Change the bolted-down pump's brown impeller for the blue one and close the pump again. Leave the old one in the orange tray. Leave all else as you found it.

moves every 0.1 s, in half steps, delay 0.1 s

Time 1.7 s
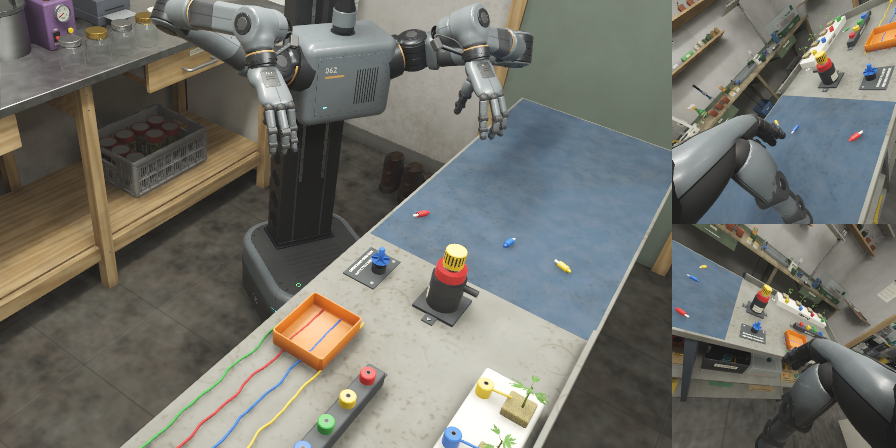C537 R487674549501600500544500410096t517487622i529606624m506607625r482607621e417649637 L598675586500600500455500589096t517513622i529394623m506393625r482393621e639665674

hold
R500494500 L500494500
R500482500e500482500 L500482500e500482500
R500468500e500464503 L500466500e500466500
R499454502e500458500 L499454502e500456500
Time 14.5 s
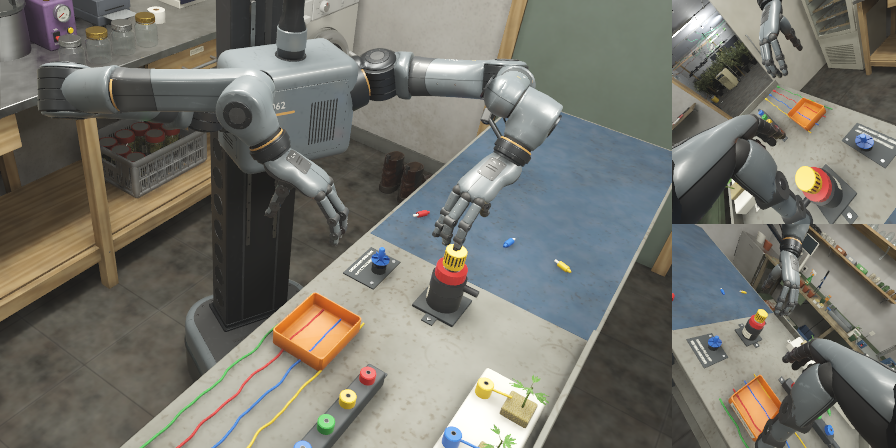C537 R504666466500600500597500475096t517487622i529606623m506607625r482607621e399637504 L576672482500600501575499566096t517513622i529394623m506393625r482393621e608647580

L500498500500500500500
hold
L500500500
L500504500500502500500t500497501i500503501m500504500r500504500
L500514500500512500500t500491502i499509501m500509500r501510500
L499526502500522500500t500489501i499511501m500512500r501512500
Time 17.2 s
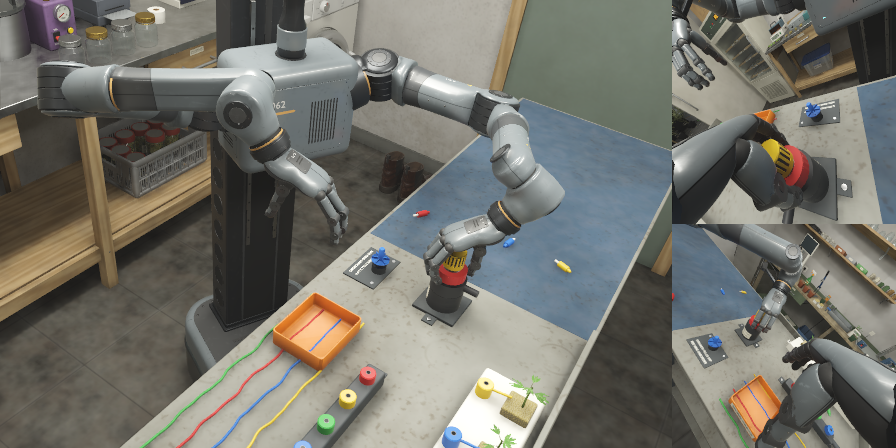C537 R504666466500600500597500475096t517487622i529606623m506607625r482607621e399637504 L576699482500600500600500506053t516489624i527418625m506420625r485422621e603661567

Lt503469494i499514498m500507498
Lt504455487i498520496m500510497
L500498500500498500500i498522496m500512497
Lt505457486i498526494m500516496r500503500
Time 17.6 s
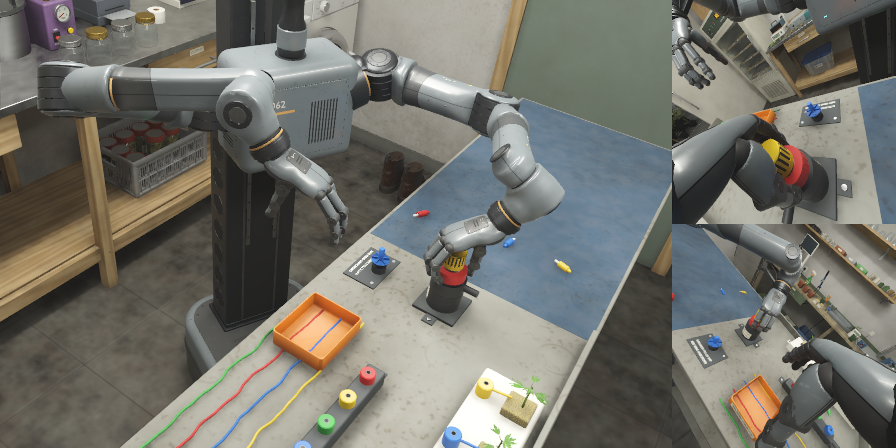C537 R504666466500600500597500475096t517487622i529606623m506607625r482607621e399637504 L576700482500600500600500506050t516487623i527419625m506420625r485424621e603661567

L497498500500496500500
L497498500500490500500
L498498499500484500500
L498498499500474500500
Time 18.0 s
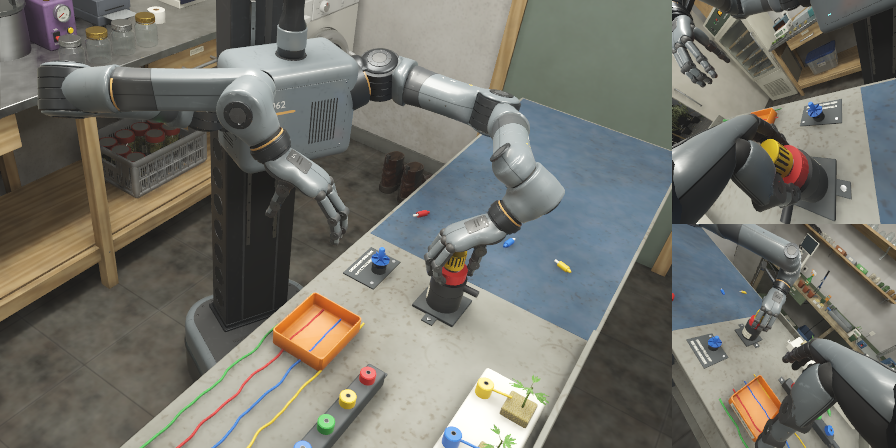C537 R504666466500600500597500475096t517487622i529606623m506607625r482607621e399637504 L576700482500600500599500511049t515486623i527419625m506420625r485426621e604661568

L498498499500464500500
L498498499498452499500
L498498499498438499500e526484551
L498498499500420500500t507457486
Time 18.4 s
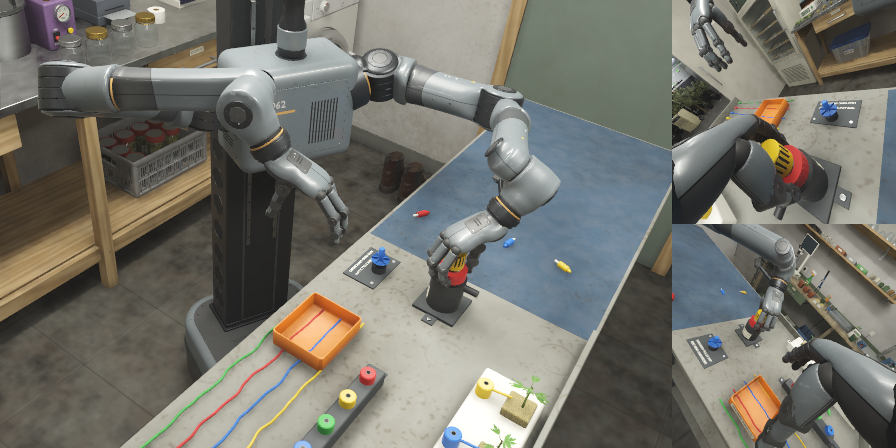C537 R504666466500600500597500475096t517487622i529606623m506607625r482607621e399637504 L576699482500600500593500536049t515486623i527419625m506420625r485427621e607661575

L498498499500406500500
L498498499500402500500
R498500499 L497498500499406502500
L497498500500406500500
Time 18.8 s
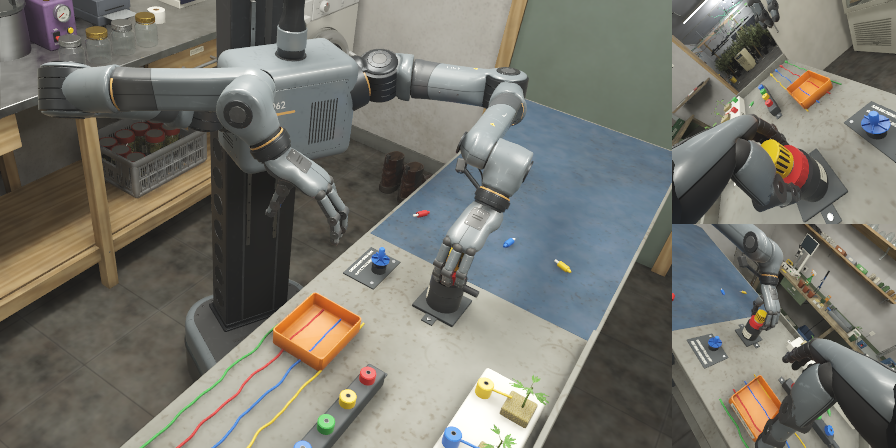C537 R504666466500600500597500475096t517487622i529606623m506607625r482607621e399637504 L576699482501600501552499586049t515486623i527419625m506420625r485427621e612655588

L496498499500404500500e500504497
L496498499500402500500
L496498499500396500500t509457486
L497498498503388500500
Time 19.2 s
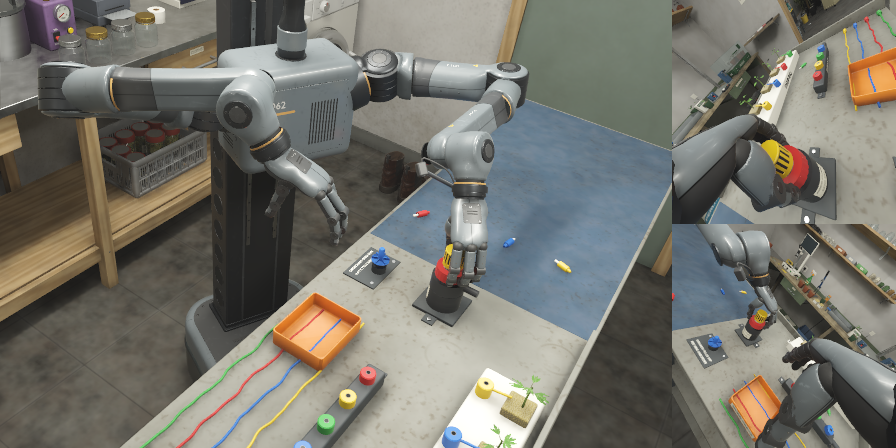C537 R504666466500600500597500475096t517487622i529606623m506607625r482607621e399637504 L576699482500600500484500599049t514486623i527419625m506420625r485427621e612654589

L497500498503386500500e468492418
L497500498501386498500e457482412
L497500498501386498500e447482409
L497500498503388500500e436460413
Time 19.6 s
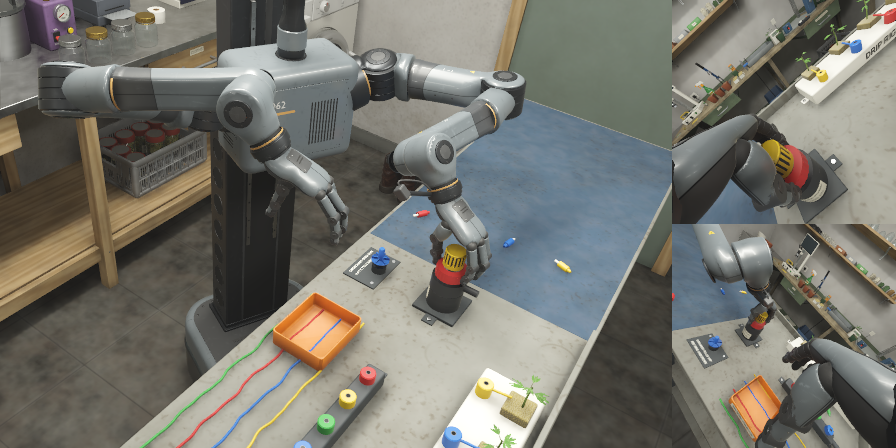C537 R504666466500600500597500475096t517487622i529606623m506607625r482607621e399637504 L576699482499600499416500555049t515486623i527419625m506420625r485427621e606653573

L498500499504388498500e424432422
L498500499504386498500e414424432
L498500499503386500500e406432438
L500498500502396501500e413448449
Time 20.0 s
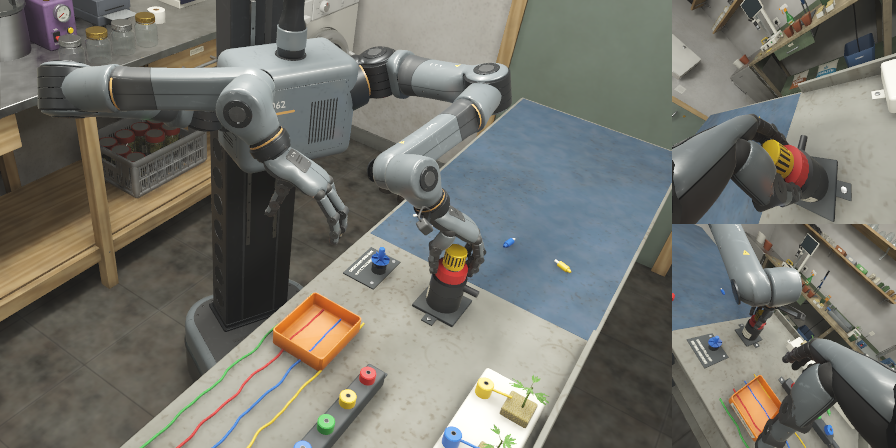C537 R504666466500600500597500475096t517487622i529606623m506607625r482607621e399637504 L576699482500600499403500475049t516486623i527419625m506420625r485427621e591641557

L500498500502436501500
hold
L500498500
hold
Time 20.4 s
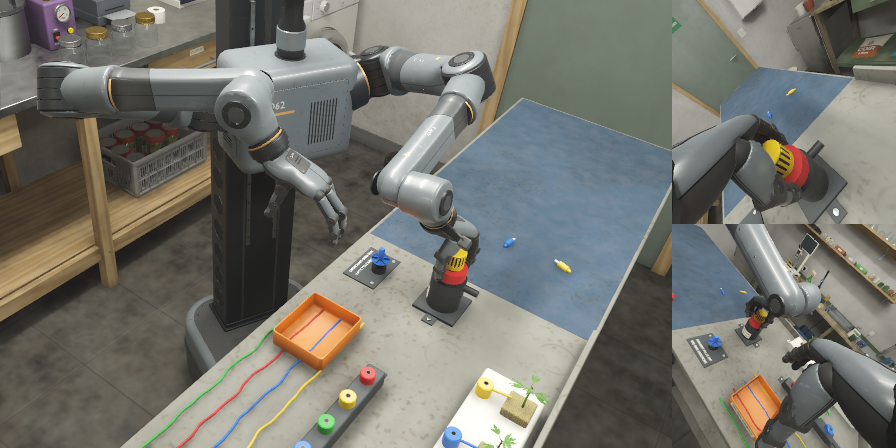C537 R504666466500600500597500475096t517487622i529606623m506607625r482607621e399637504 L575699482500600499426500433049t516486623i527419625m506420625r485427621e580635550

Lt505469493i498519497m500512498e494492501
L500498500502502501500t501491499i499506499m500504499
L500498500502504501500t500501500i500499500m500499500r500499500e492488501
L500498500500504500500t500501500i500499500m500499500r500498500e492486501
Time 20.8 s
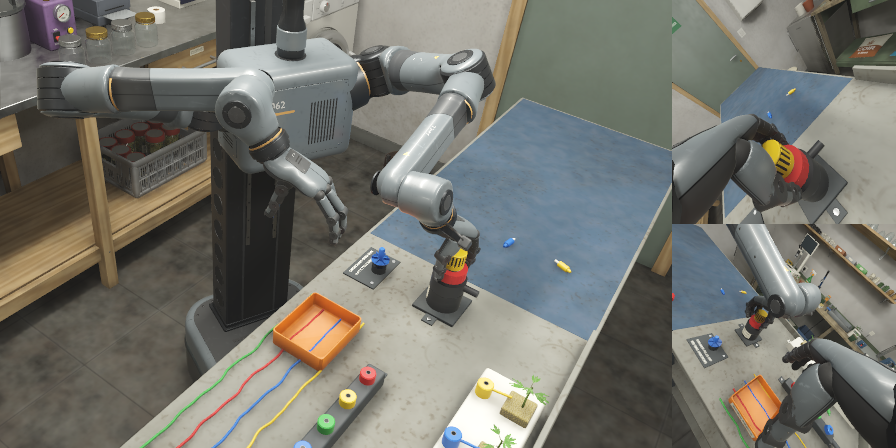C537 R504666466500600500597500475096t517487622i529606623m506607625r482607621e399637504 L575699482500600500426500433050t516486624i527418625m506420625r485427621e580634550

L497498500500506500500t500501500i500498500m500498500r500497500e492484501
L497498500500512500500t500501500i500498500m500498500r500497500e495484503
L500498500500526500500t500506500i501494500m500494500r499492500e497476510
L503500500500560500500t500508500i501491500m500491500r499489500e512464530
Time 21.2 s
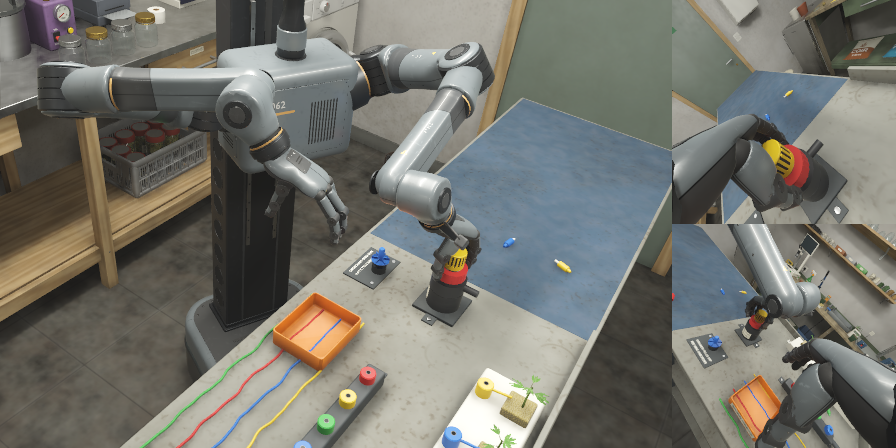C537 R504666466500600500597500475096t517487622i529606623m506607625r482607621e399637504 L575699482500600500422500437056t516489623i527416625m506417625r485424621e578631551

L502500501502594501500t501505500i501494500m500494500
L500500503502610501500t501501500i500499500m500499500
L500500503500612500500i500504500m500503500
L500500503499612502500t500499500i500505500
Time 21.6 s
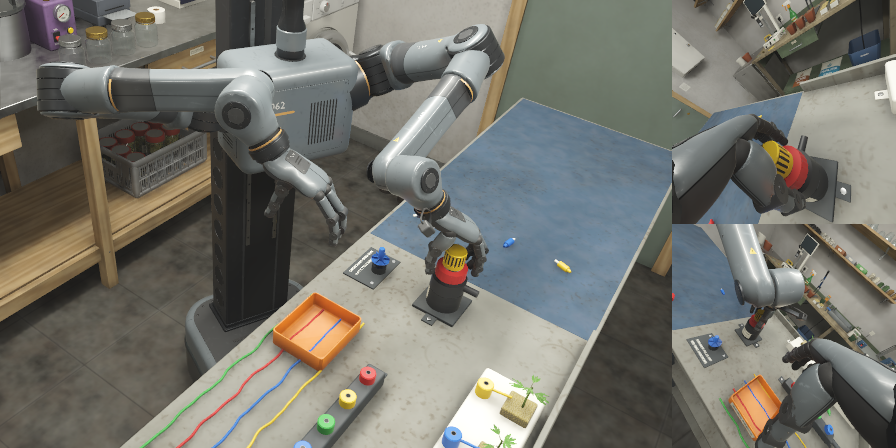C537 R504666466500600500597500475096t517487622i529606623m506607625r482607621e399637504 L576699482500600500400500493069t517495624i528408625m506410625r484413621e585624560

L499500502499610502500t500499500
L500500500499610502500e561512584
L500500500499612502500
L502500501499610502500
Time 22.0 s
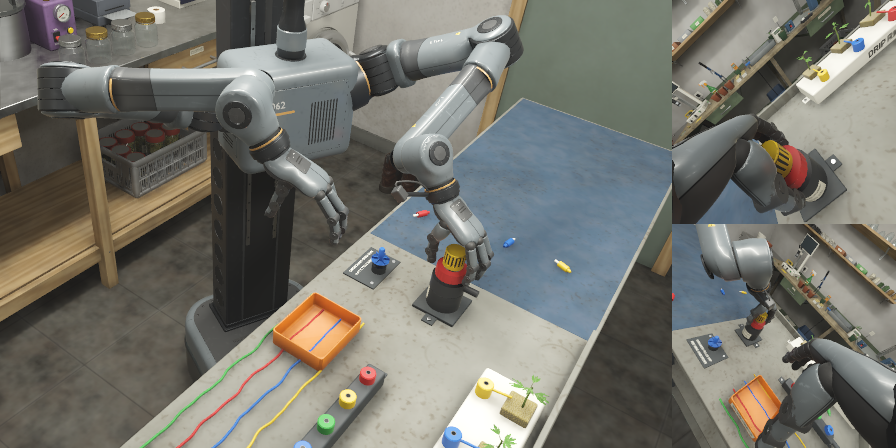C537 R504666466500600500597500475096t517487622i529606623m506607625r482607621e399637504 L575699482500600500428500569064t517494624i527413625m506413625r484413621e598625578

L503500500499604502500e528518555
L504500498499590502500
L505498497499578502500
L505498497499572502500
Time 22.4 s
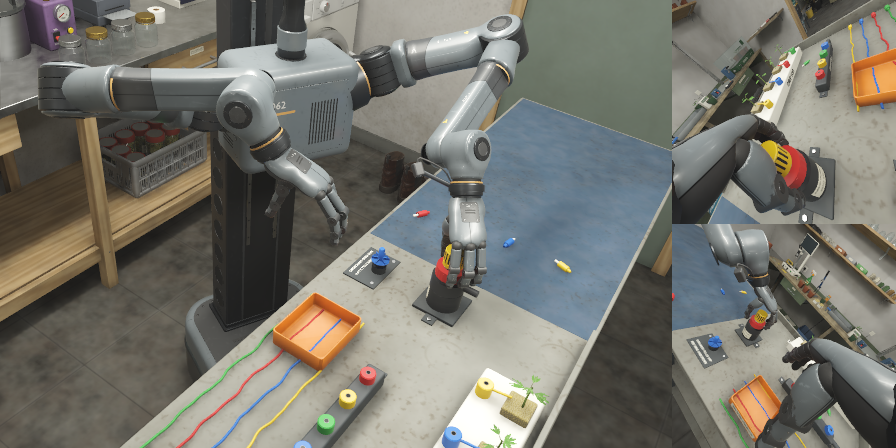C537 R504666466500600500597500475096t517487622i529606623m506607625r482607621e399637504 L575699482501600500496500600064t517494624i527413625m506413625r484413621e605629589

L502498497500574500500e517544491
L501500498500578500500e523570480
L500502500500582500500e519586467
L502502501500594500500
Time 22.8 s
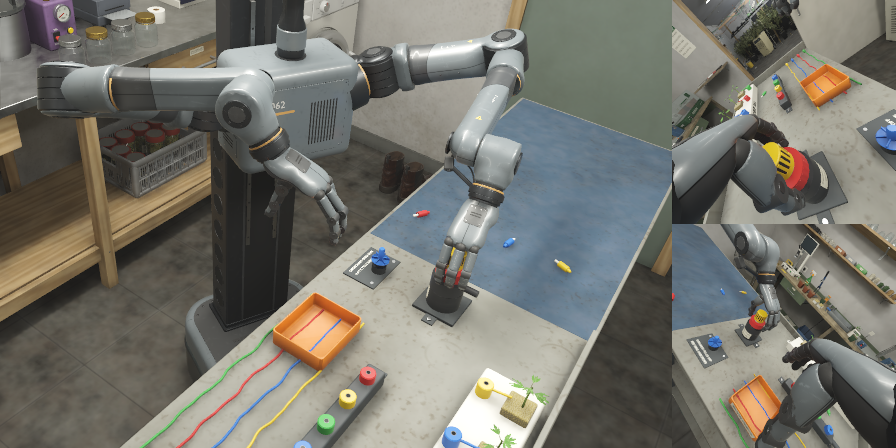C537 R504666466500600500597500475096t517487622i529606623m506607625r482607621e399637504 L576699482500600500550500587064t517494624i527413625m506413625r484413621e608638588

L500502500502606501500
L498500499502612501500
L498502499500612500500
L500502500501610498500e434514399
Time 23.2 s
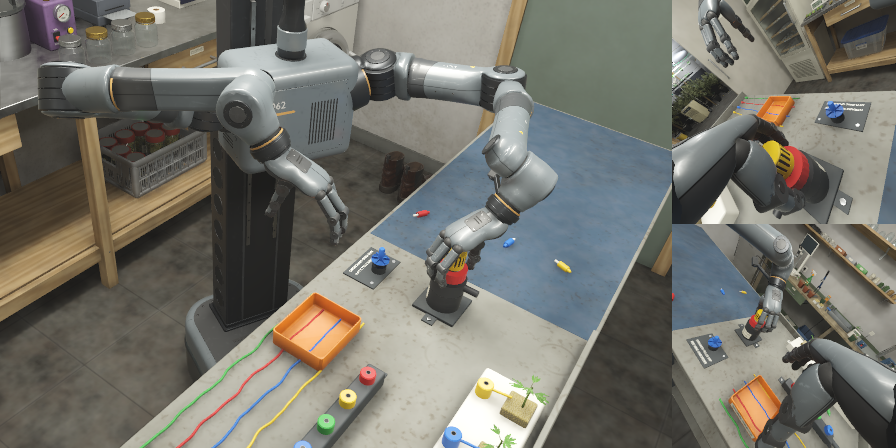C537 R504666466500600500597500475096t517487622i529606623m506607625r482607621e399637504 L576699482500600500596500529064t517494624i527413625m506413625r484413621e606652573

L500500500501598498500
L500498500501558498500e451490449
hold
L502498501501502496500
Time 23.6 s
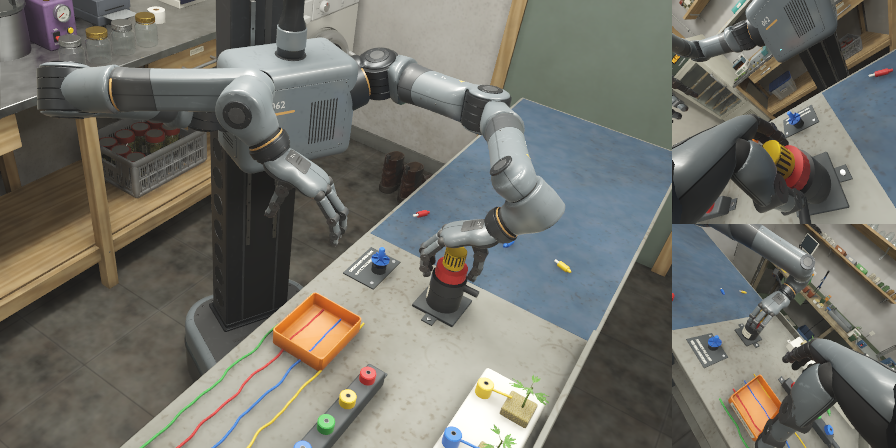C537 R504666465500600500597500475096t517487622i529606623m506607625r482607621e399637504 L575699482498600500593502464064t517494624i527413625m506413625r484413621e594653556

hold
Lt500497500i500503500m500504500r500503500
L500500500t500491500i499508500m500509500r501509500
L500500500500496500500t500498500i500501500m500501499r501506500
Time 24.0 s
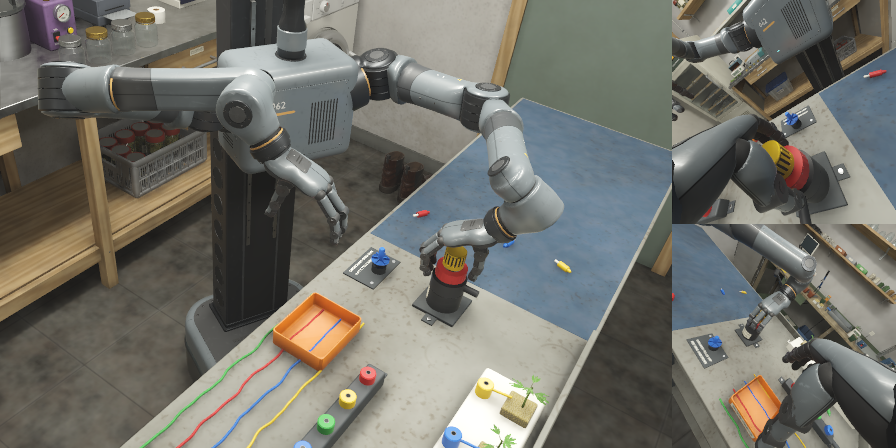C537 R504666466500600500597500475096t517487622i529606623m506607625r482607621e399637504 L576699482500600500593500464063t517493624i527414625m506414625r484414621e594653556

L502500501500488500500t500493500i500503500m500501499r500505500
L500500503500474500500t500489499i500504499m500501499r500502500
L499500502500438500500t501487499i500507500m500503500
L500498500500406500500
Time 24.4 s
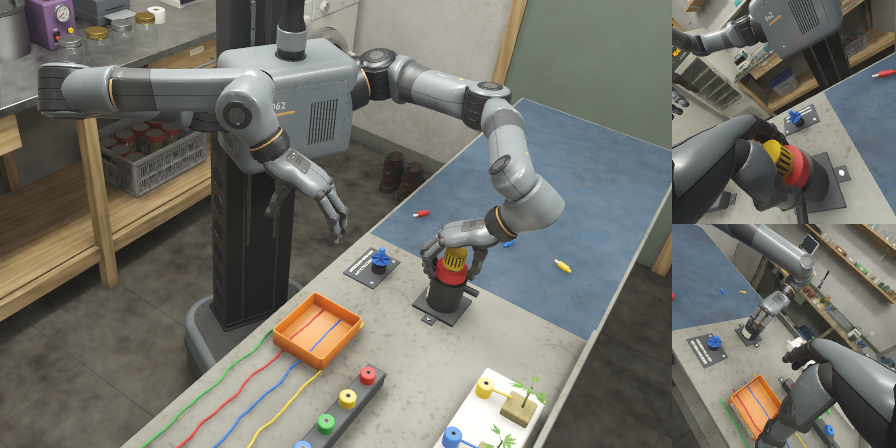C537 R504666465500600500597500475096t517487622i529606623m506607625r482607621e399637504 L576699482500600500596500473054t516489624i527418625m506418624r485421621e596653558

L499498502500390500500t502486499i499508500m500504500r500503500e559472600
L498498503500390500500m500505499
L499498502500394500500
L499498502498400499500e513442574
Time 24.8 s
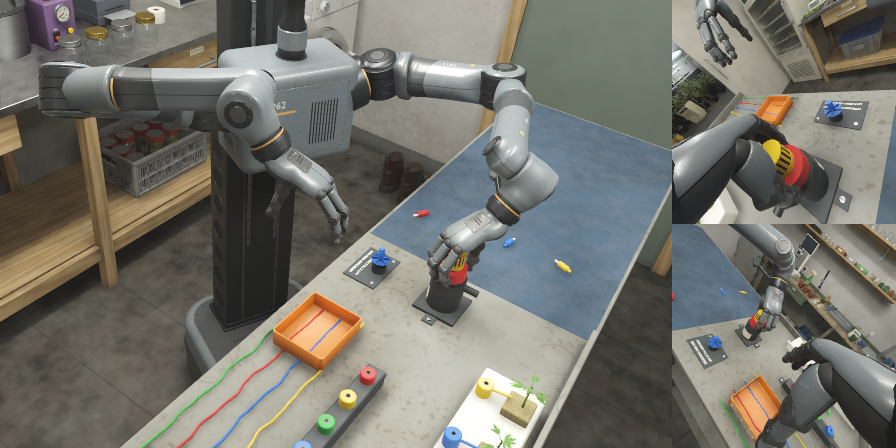C537 R504666466500600500597500475096t517487622i529606623m506607625r482607621e399637504 L576699482501600501593499537052t516487623i527418625m506418624r485423621e607648577

L499498502498408499500
L497498500497416500500
L496498502497420500500
L496498502500422500500e489468507
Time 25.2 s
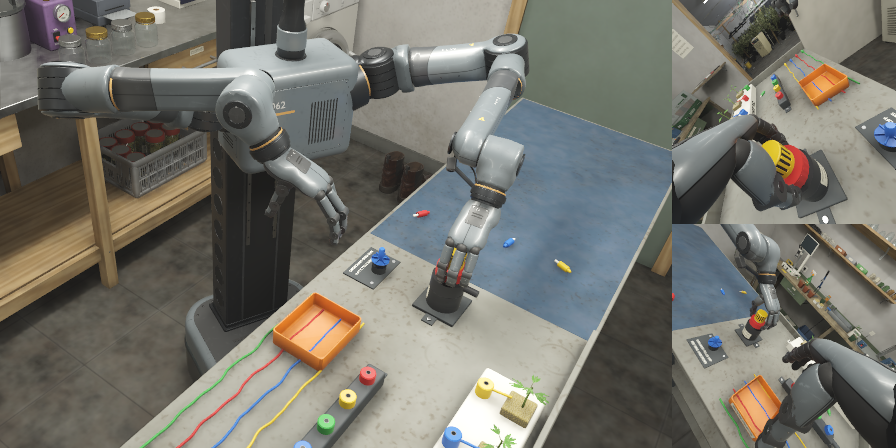C537 R504666466500600500597500475096t517487622i529606623m506607625r482607621e399637504 L576699482500600501538499593052t515488624i527419625m506419624r485424621e608637589

L496498499500422500500e485468490
L496498499500416497500t504486499
L496498499500404497500
L496498499501392498500e469482437
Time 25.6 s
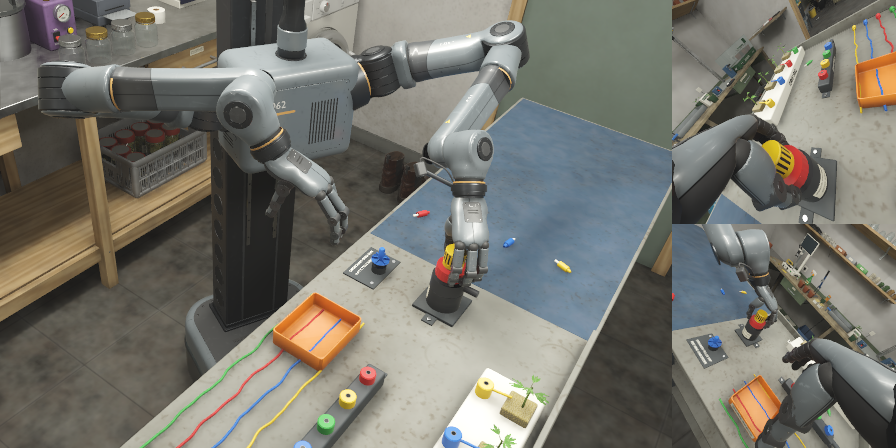C537 R504666466500600500597500475096t517487622i529606623m506607625r482607621e399637504 L576699482499600500479500598052t515487624i527418625m506418624r485424621e606631589

L496498499501388498500
L497498498501388496500e444482412
L497498498502388497500
L497498498502388497500e433496414
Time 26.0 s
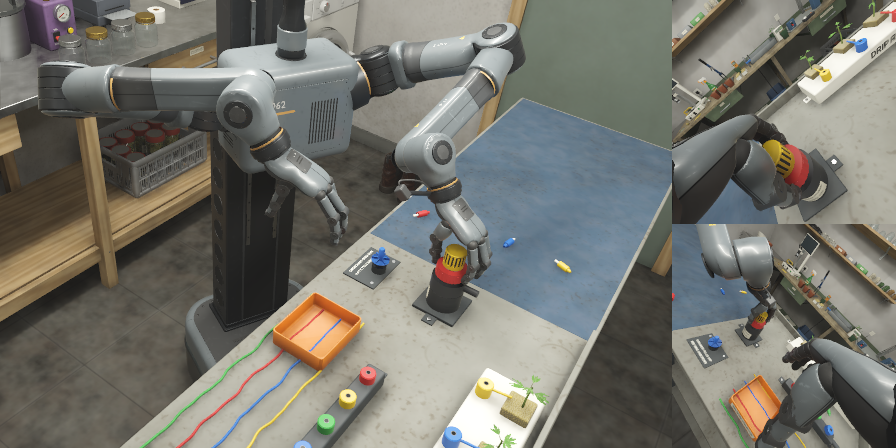C537 R504666466500600500597500475096t517487622i529606623m506607625r482607621e399637504 L576699482499600499414499552052t516487624i527418625m506418624r485424621e598628574

L500498497502386497500
L498498499502388497500t504487499i499509499e429508426
L498498499503390500500e414492434
L498498499501404498500e410482449
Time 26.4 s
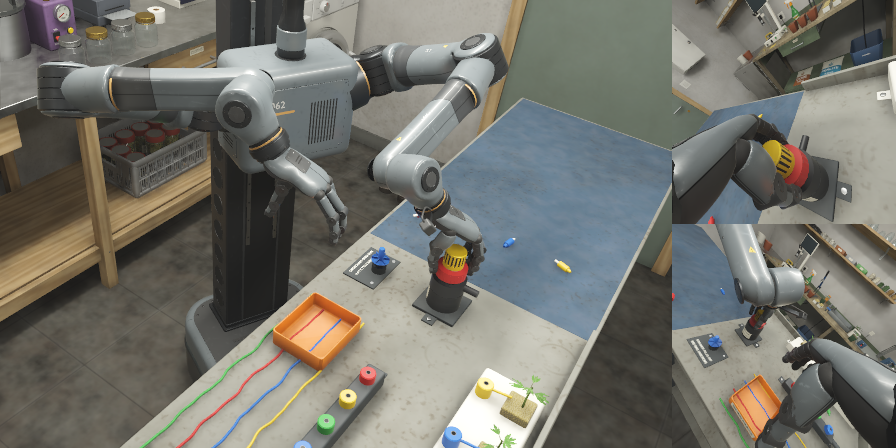C537 R504666466500600500597500475096t517487622i529606623m506607625r482607621e399637504 L575699482500600499404499471052t516487624i527418625m506418624r485424621e585629557

L498496499501444498500
hold
L503498500500498500500
hold
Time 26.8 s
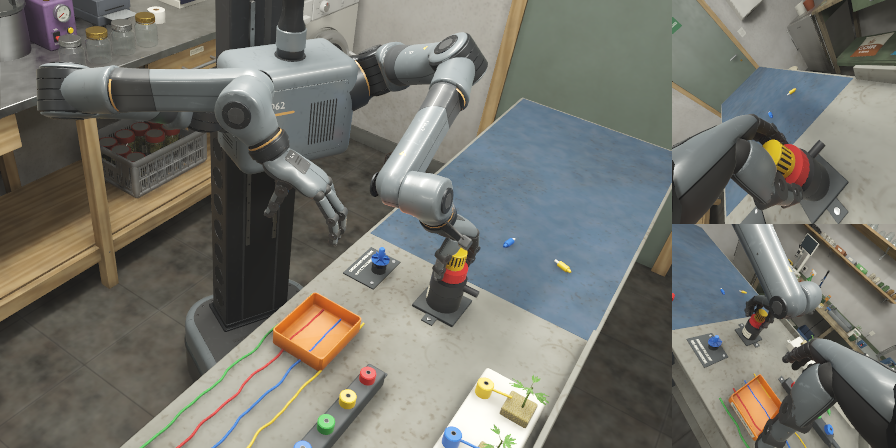C537 R504666465500600500597500475096t517487622i529606623m506607625r482607621e399637504 L575699482500600500426500432052t517487624i527418625m506419624r485424621e573627550

hold
L500498500501502498500t501491499i499506500m500503500e490490500
L500498500500506500500t500498500i500501500m500501500e489486501
L500498500500510500500t500501500i500499500m500499500r500499500e489484504
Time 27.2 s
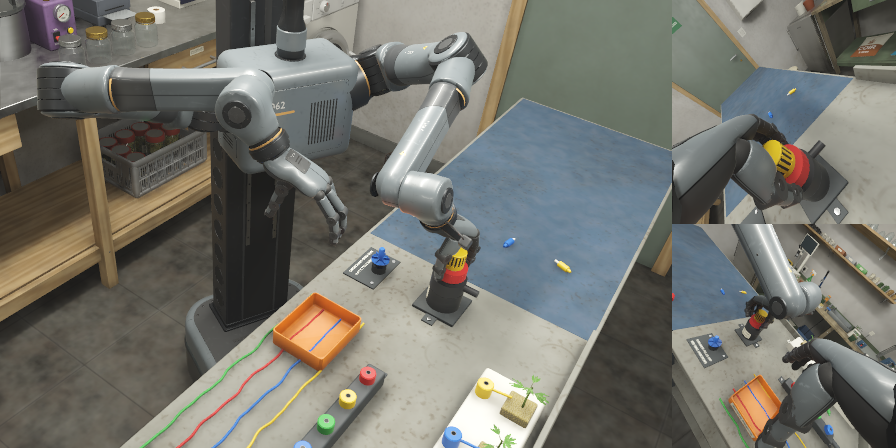C537 R504666466500600500597500475096t517487622i529606623m506607625r482607621e399637504 L575699482500600500426500433052t517487624i527418625m506419624r485424621e573626550

L500498500500522500500t500502500i500499500m500499500r500498500e494482508
L500498500500558500500t500502500i500498500m500498500r500497500
L500500500500592500500t500502500i500498500m500497500r500497500
L500498500500608500500t500505500i500496500m500495500r499493500
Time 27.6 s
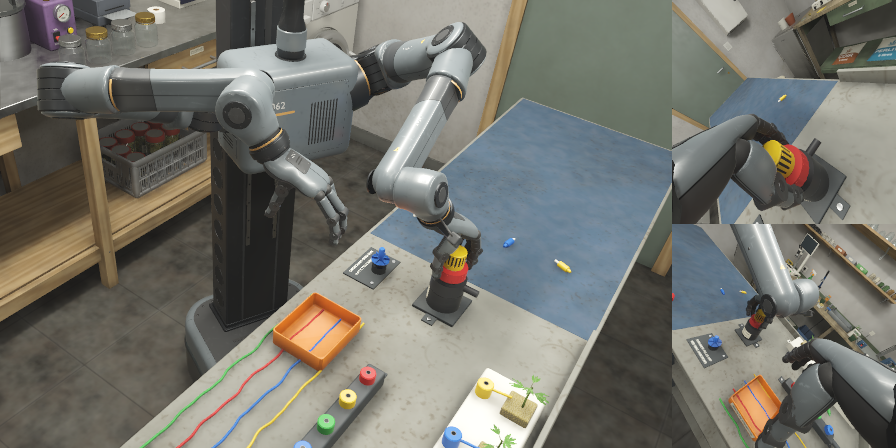C537 R504666465500600500597500475096t517487622i529606623m506607625r482607621e399637504 L575699482500600500413500451056t517489624i527416625m506417625r485422621e573622553

L500500503500612500500i500497500r499491500
L500500503499612502500i500499500m500498500
L500500500499612502500
L500500500500612500500r500499500e566508581
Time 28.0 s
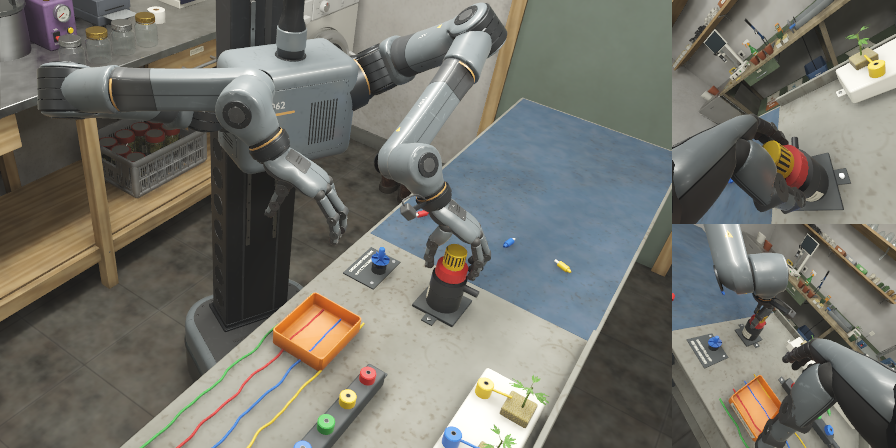C537 R504666466500600500597500475096t517487622i529606623m506607625r482607621e399637504 L575698482500600500405500531064t517493624i527413625m506412624r484414621e586617568

L502502501499610502500
L502500501500606503500e549522570
L503500500499602502500
L504498498499590502500
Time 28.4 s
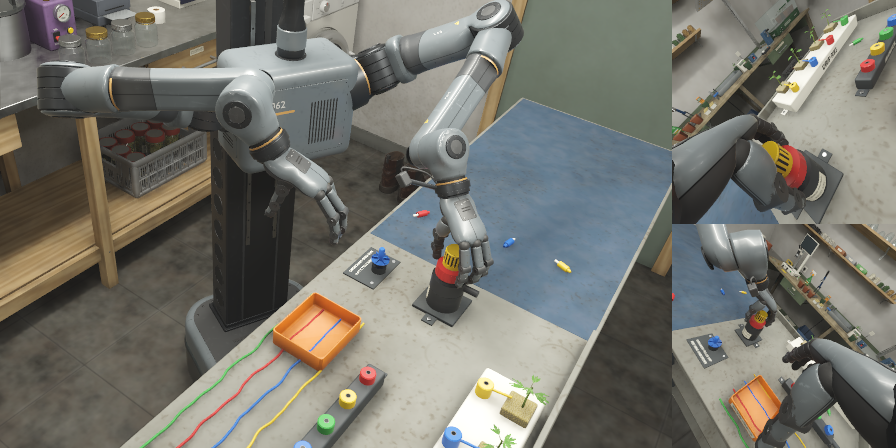C537 R504666466500600500597500475096t517487622i529606623m506607625r482607621e399637504 L575699482500600501458499591064t517494624i527413625m506412624r484413621e598620584

L504500498499576502500e514512518
L502500497499568502500
L502500497500568500500e527546498
L501500498500572500500e537578491
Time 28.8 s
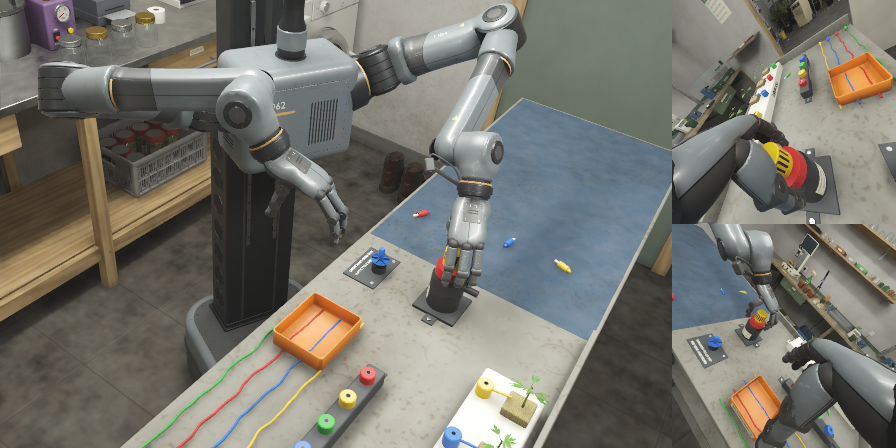C537 R504666466500600500597500475096t517487622i529606623m506607625r482607621e399637504 L575699482500600500517500599064t517494624i527413625m506412624r484413621e602624589

L503502500500576500500e533590480
L503500500500588500500e521594463
L500500500500602500500
L500502500502610501500
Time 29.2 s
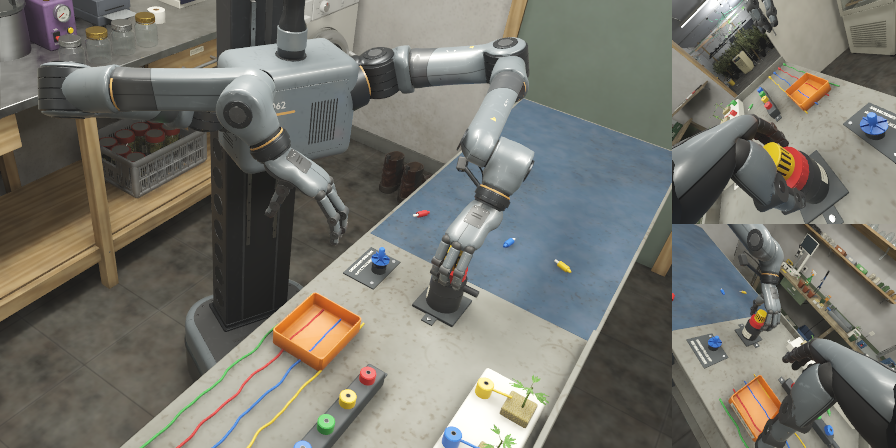C537 R504666466500600500597500475096t517487622i529606623m506607625r482607621e399637504 L576698482501600500568500573064t517494624i527413625m506412624r484413621e608641585

L498502499500612500500
L498502499500612500500
L500502500501610498500e428512397
L497500500502582497500
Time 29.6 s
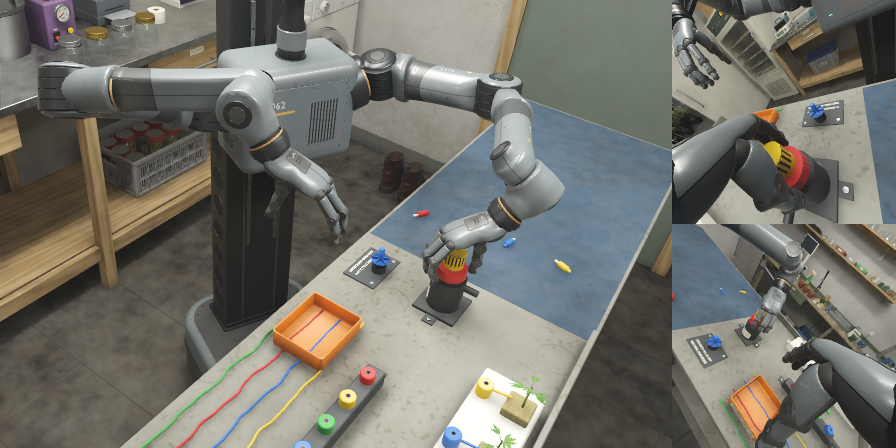C537 R504666466500600500597500475096t517487622i529606623m506607625r482607621e399637504 L576698482499600499600501499064t517494624i527413625m506412624r484413621e602653566

L497498500502538497500
hold
L503498502
hold
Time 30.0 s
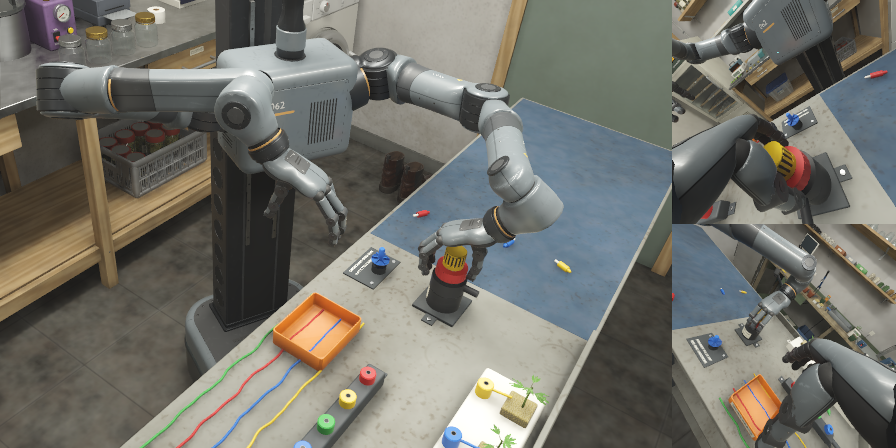C537 R504666465500600500597500475096t517487622i529606623m506607625r482607621e399637504 L575699482499600500593501463064t517494624i527413625m506412624r484413621e594653556

hold
L498500499498498499500t500498500i500503500m500503500r500503500
L500500500498496499500t500492500i499508500m500509500r501509500
L502500501500490500500t500489500i499510500m500511500r501511500
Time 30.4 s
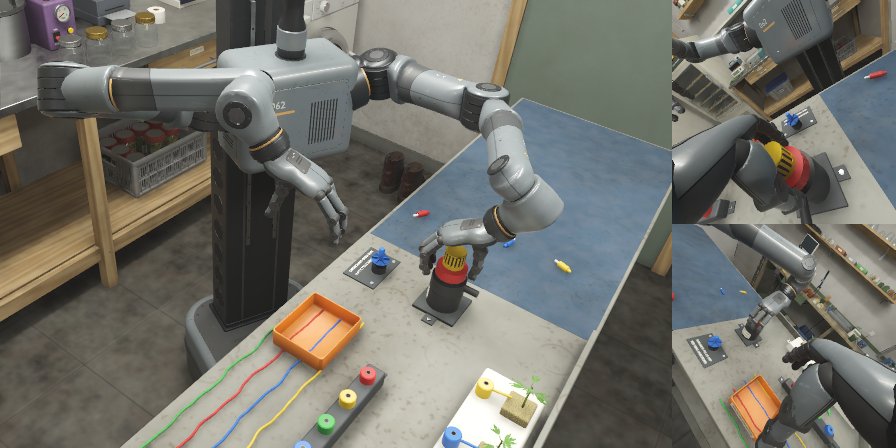C537 R504666465500600500597500475096t517487622i529606623m506607625r482607621e399637504 L575698482500600500593500464064t517494624i527414625m506413625r484413621e594653556

L500500500500478500500i500505500m500505500r500505500e515492517
L500500500500442500500t500501500i500500499m500499500r500505500
L500500500500408500500t501496500i500503500m500501500e558480582
L502498501500392500500t501491499i500506499m500502499
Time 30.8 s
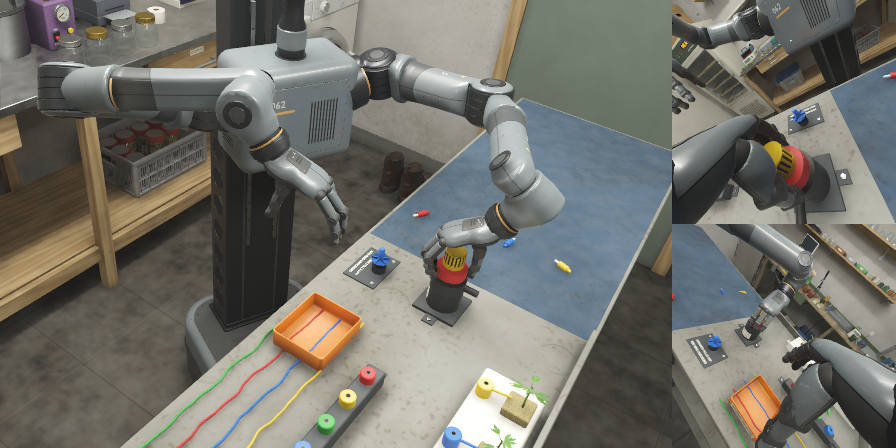C537 R504666465500600500597500475096t517487622i529606623m506607625r482607621e399637504 L576698482501600500599499485054t517490624i527419625m506420625r485422621e599651562

L500498503500388500500t501487499i499508500m500504499
L499498502499394502500e530454590
L499498502497400500500t502487498i499510499m500506499r500502500
L499498502498408499500t502487499e499438556
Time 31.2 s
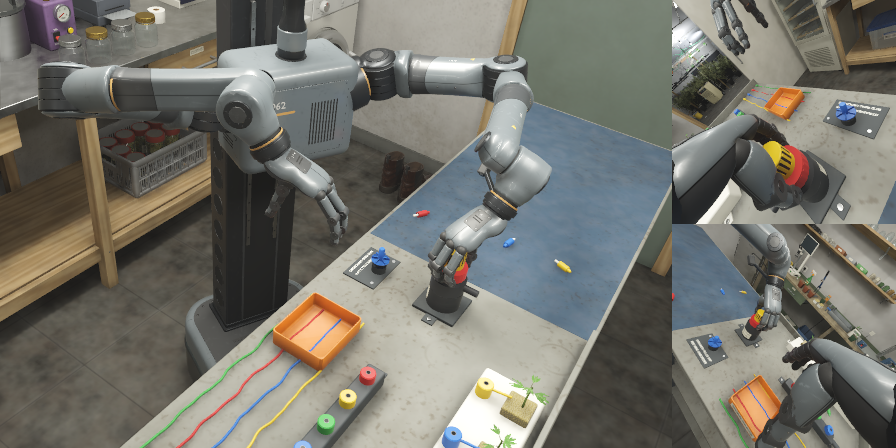C537 R504666466500600500597500475096t517487622i529606623m506607625r482607621e399637504 L576699482501600501579499561052t516488624i527419625m506420624r485425621e608644581

L499498502500416500500
L498498503500422500500t503487499i499509499
L496496502498422499500
L496498502498422499500e497494498
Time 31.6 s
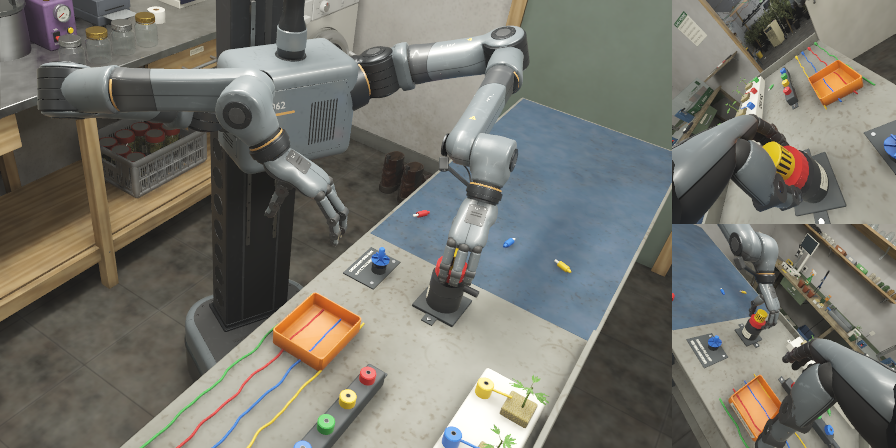C537 R504666465500600500597500475096t517487622i529606623m506607625r482607621e399637504 L576699482500600501533499594051t515488624i527420625m506421624r485427621e607633590

L495498503500420500500e500510484
L495498503500408500500
L494498501501394498500
L494498501501388496500e460480422
